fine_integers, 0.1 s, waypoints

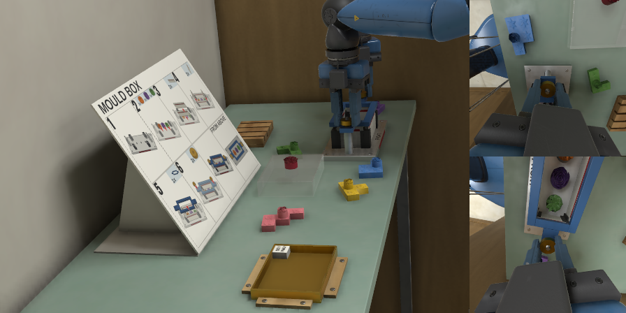R 376 -224 87, 0 0 -100, 98 20 0, 27. L 415 -11 87, -1 0 -100, 93 -36 -1, 27. Base. Camera 449 1576 565, 13 -94 -32, -99 -10 -10
37629,-22351,8739,-19841,-24334,-12,2707,41532,-1116,8693,-25838,-17792,67,2710,0,0,0

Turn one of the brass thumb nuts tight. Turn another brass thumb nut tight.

37563,-22397,8778,-26413,-16982,-21,7,41699,-1158,8741,-30182,-8806,-4,11,75,55,2
